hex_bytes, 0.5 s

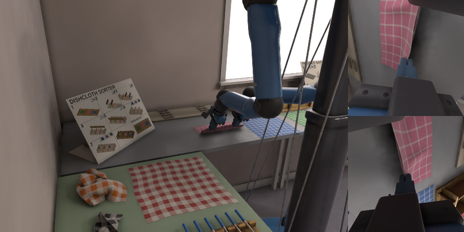R 330 590 1328, -16 89 44, -30 -46 83, 2. L 200 590 1282, -16 89 44, 30 46 -83, 2. Base. Camera 629, 0 38 93, 100 0 0

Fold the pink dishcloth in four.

7FF7858657F8803802FFF80687E86A81D80A7FBFFF800800800
